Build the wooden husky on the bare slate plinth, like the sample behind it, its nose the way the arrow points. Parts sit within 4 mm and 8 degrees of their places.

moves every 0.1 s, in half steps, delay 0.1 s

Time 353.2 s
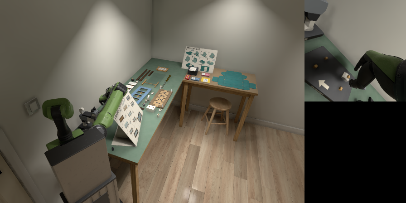C535 R392750594502597525404495528019t515523624i515570625m507544574r490540566e444666524

E512501
E533504
E561508
E590511
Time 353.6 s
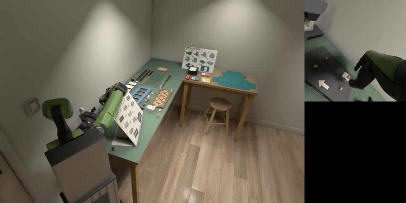C535 R392750594502597525404495528019t515523624i515570625m507544574r490540566e444666524

E617515
E639518
E657520
E668521
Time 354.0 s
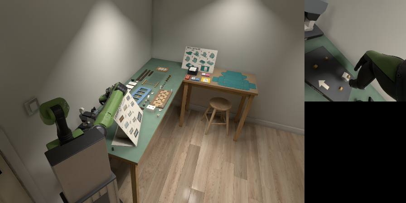C535 R392750594502597525404495528019t515523624i515570625m507544574r490540566e444666524

E673522
E671521
E663520
E648519
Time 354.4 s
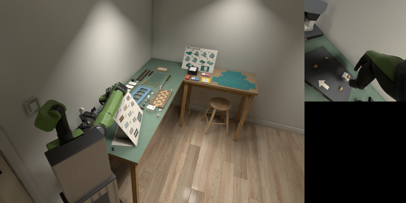C535 R392750594502597525404495528019t515523624i515570625m507544574r490540566e444666524

E627516
E601513
E572509
E542505
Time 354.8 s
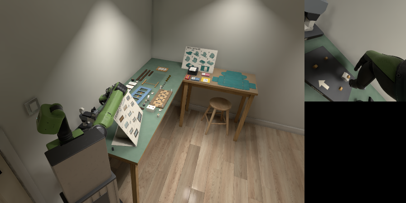C535 R392750594502597525404495528019t515523624i515570625m507544574r490540566e444666524

hold
hold
hold
hold
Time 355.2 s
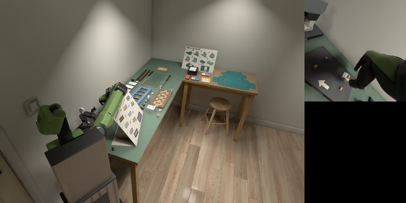C535 R392750594502597525404495528019t515523624i515570625m507544574r490540566e444666524

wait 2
E498500
E487499
E467497
E441495
E414492
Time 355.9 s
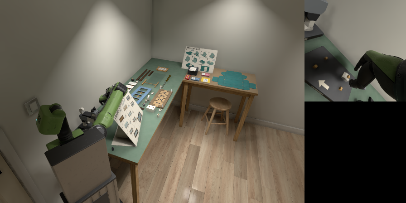C535 R392750594502597525404495528019t515523624i515570625m507544574r490540566e444666524

E388489
E365487
E347485
E334484
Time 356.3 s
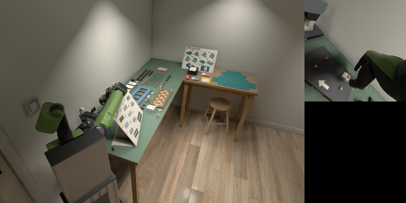C535 R392750594502597525404495528019t515523624i515570625m507544574r490540566e444666524

E326484
E322483
E325484
E333484
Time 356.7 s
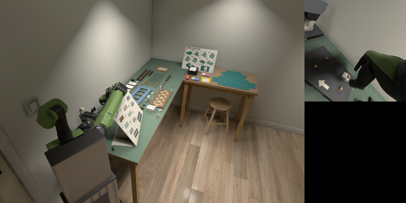C535 R392750594502597525404495528019t515523624i515570625m507544574r490540566e444666524

E347485
E365487
E388489
E414492
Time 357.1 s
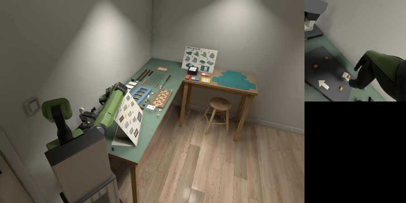C535 R392750594502597525404495528019t515523624i515570625m507544574r490540566e444666524

E442495
hold
hold
hold
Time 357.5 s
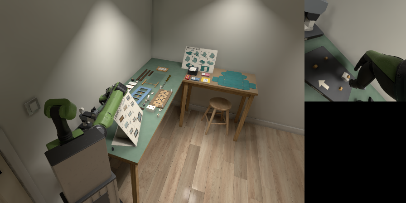C535 R392750594502597525404495528019t515523624i515570625m507544574r490540566e444666524

hold
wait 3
R500496500
R500484500e500484500
R500468500e500466500
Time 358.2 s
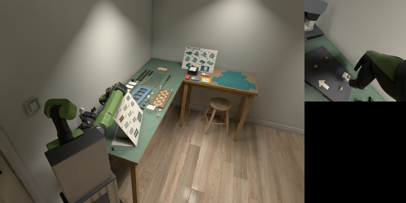C535 R392750594502597525404495528019t515523624i515570625m507544574r490540566e444666524

R500452498e502456500
R500446496e502454498
R500444498e502452498
R500450498e502454500
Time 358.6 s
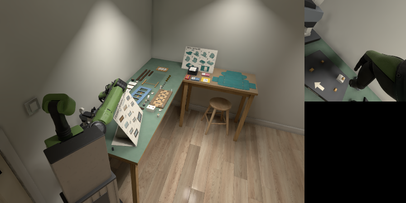C535 R391740594502597525404495528019t515523624i515570625m507544574r490540566e444658523

R500456498e500456500
R500466498e500458502
hold
hold
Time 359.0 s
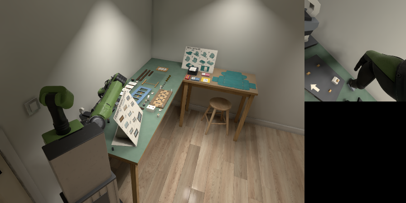C535 R392731594502597525404495528019t515523624i515570625m507544574r490540566e444648524

hold
R500498502
hold
R498494500t500502500i500498500
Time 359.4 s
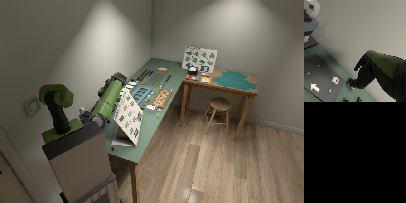C535 R392731594502597525404495528019t515523624i515570625m507544574r490540566e444647524

R494474500498498504500t500503500i501497500m500500499
R490448501494496506500t500501500i500498500m499500500
R488418499491492510500t500502500i500497500
R486398495489490511500t499500500i499500500
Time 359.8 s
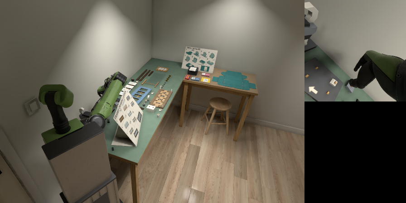C535 R390726595500597523404493527016t515525624i515568625m507544574r490540566e444646523

R491388489489490511500t500504499i500497499
R497388486487490509500t499500500i500501500
R501390480487490509500t500499500
R505392474490490507500
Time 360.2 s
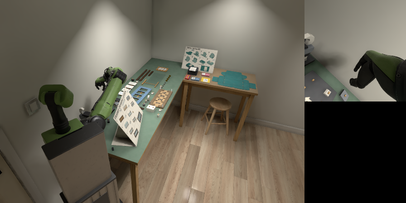C535 R388703592491598515403488520013t515527624i515567625m506543574r490540566e444639520

R512392471490488507500
R516396467490490505500
R514420471492492504500
R511448479494494502500
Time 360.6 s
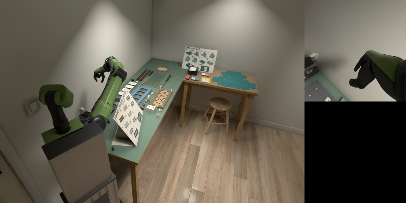C535 R390678585484599506402484513016t515525624i515568625m506544574r490540566e445632515

R507474488
hold
hold
R498500500
